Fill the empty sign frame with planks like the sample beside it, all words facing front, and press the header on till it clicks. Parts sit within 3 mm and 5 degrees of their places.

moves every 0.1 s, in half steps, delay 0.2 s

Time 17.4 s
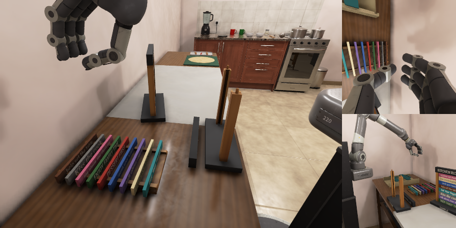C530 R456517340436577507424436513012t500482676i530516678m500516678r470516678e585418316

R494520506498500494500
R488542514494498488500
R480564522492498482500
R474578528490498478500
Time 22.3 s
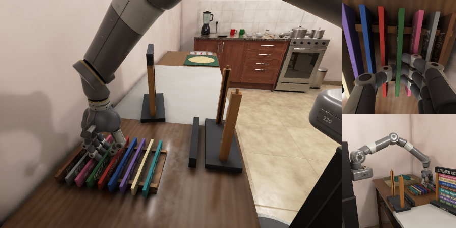C530 R444603364493600501402493516005t500485675i530513678m500513678r470513678e519476323

hold
hold
hold
hold
hold
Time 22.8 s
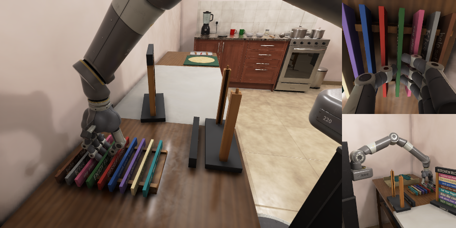C530 R444603364493600502402493516005t500485675i530513678m500513678r470513678e519476323

hold
hold
hold
hold
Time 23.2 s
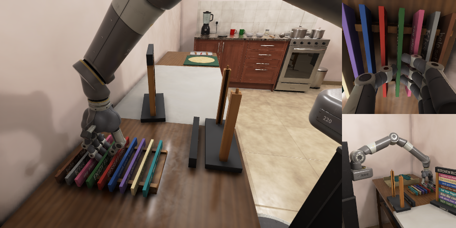C530 R444603364493600502402493516005t500485675i530513678m500513678r470513678e519476323

R500478500
R500454500
R502428502e516462486
R510414504
R526408506
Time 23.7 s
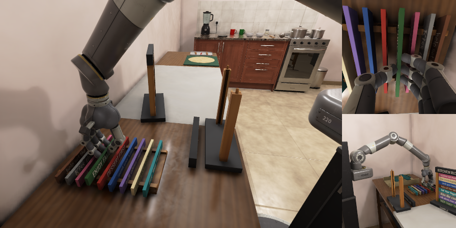C530 R444596364492600501402492516005t500485675i530513678m500513678r470513678e521471321

R548414513502500498500
R566426519
R578438521
R582444521
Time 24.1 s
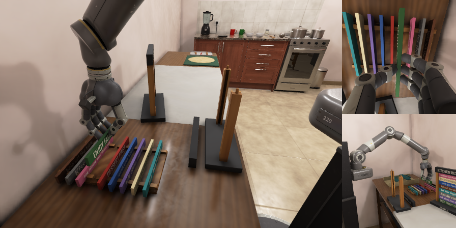C530 R452577366492600503402492516005t500485675i530513678m500513678r470513678e531455319

R584444523502500498500
R584444523
R584444521
R584442523502500496500e564448497
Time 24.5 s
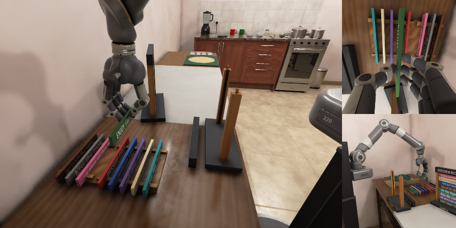C530 R470564371492600503402491516005t500485675i530513678m500513678r470513678e545440320

R584442523e566452497
R584444523e570454503
R584444523
R584444523502500498500
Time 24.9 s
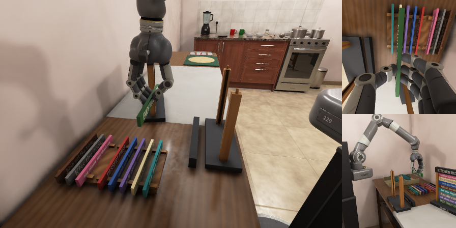C530 R489551376493600504402492516005t500485675i530513678m500513678r470513678e561428320

R584442523
R584442523502500496500
R584444525
R586446525
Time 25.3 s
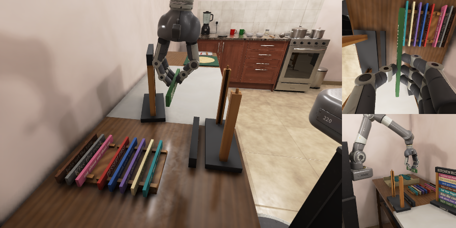C530 R507538381493600505402492516005t500485675i530513678m500513678r470513678e581419323

R588448523502500498500
R592460525
R596476527502500496500
R594492527
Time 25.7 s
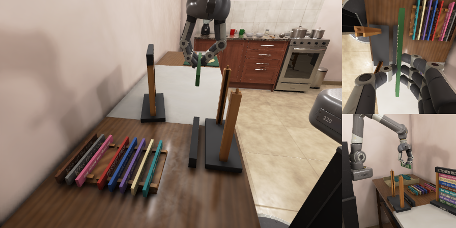C530 R527527386493600506402492516005t500485675i530513678m500513678r470513678e607415331

R588502525502502498500
R566514519
R540522513502500498500e510500492
R516518506
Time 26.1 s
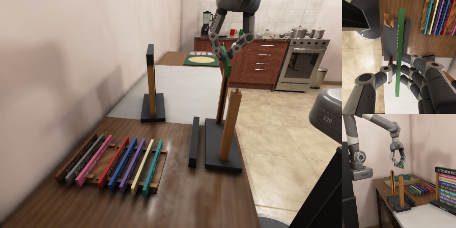C530 R546526392493599507402492516005t500485675i530513678m500513678r470513678e625416335

hold
hold
hold
R500510500500500498500
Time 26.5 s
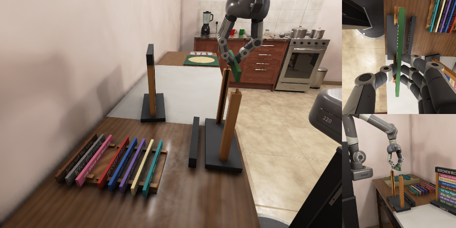C530 R550529393494599508402493516005t500485675i530513678m500513678r470513678e624416334

R502520500
R502524500
R502524502
R502522500
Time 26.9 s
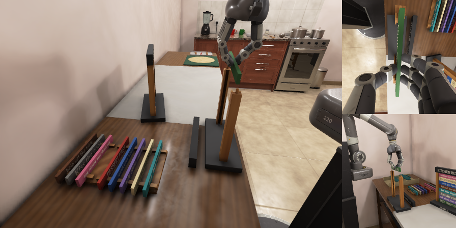C530 R550532393495600508401494516005t500485675i530513678m500513678r470513678e621416333

R500518500502500500500
R500512498
R500506494
R500504494
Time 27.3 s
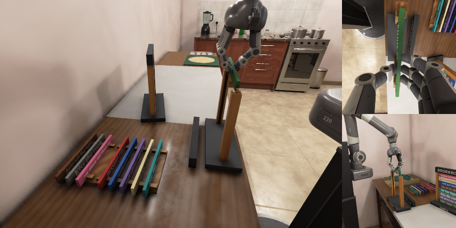C530 R550536393495599509401494516005t500485675i530513678m500513678r470513678e618415333

R500502496498500500500
R500506500494500502500
R500510502492500502500
R500512502492500502500
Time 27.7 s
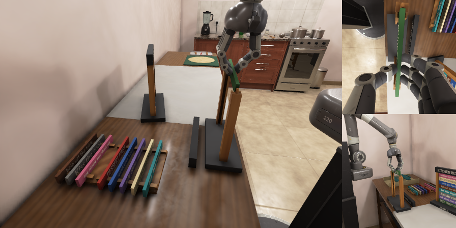C530 R550537392495600508401494516005t500485675i530513678m500513678r470513677e617415333

R500514502494500502500
R500522502496500500500
R500534502
R500552502
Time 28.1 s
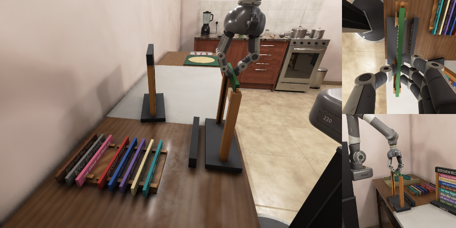C530 R550540393494600502402493516005t500485675i530513678m500513678r470513678e609415332

R500566502
R500576500
R502582500
R502584502
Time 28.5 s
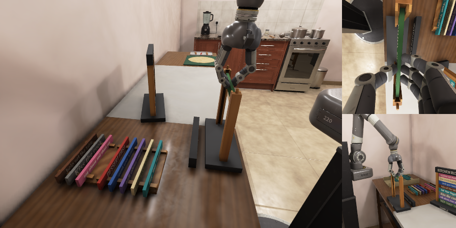C530 R550553393494600502402494516005t500485675i530513678m500513678r470513678e588417329

R502582502500500502500
R502582498
R500584498
R500584500e445540557
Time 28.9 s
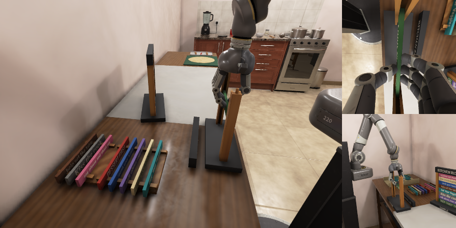C530 R550572393494600502402494517005t500485675i530513678m500513678r470513678e569424337

R500580500
R500572498
R500562498
R500546500
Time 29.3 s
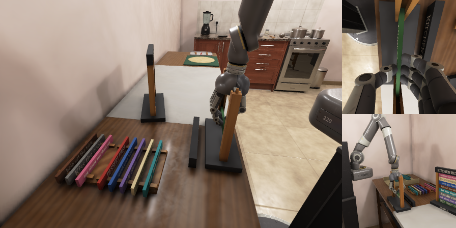C530 R550590393494600502402494517005t500485675i530513678m500513678r470513678e558434350

R500530500t500510496i500494498m500494498r500494498
R500514498t500503499i500498500m500498500r500498500
R500504498t500499500i500501500m500501500r500501500
Rt500498500i500502500m500502500r500502500
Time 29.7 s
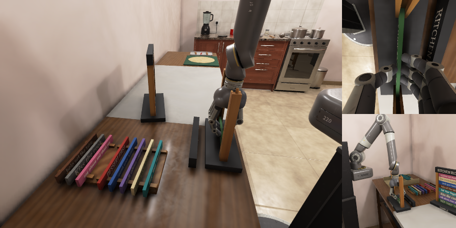C530 R550600393494600502402494517005t500485675i530513678m500513678r470513678e557438358

Rt500497500i500503500m500503500r500503500
hold
hold
Rt500498500i500502500m500502500r500501500
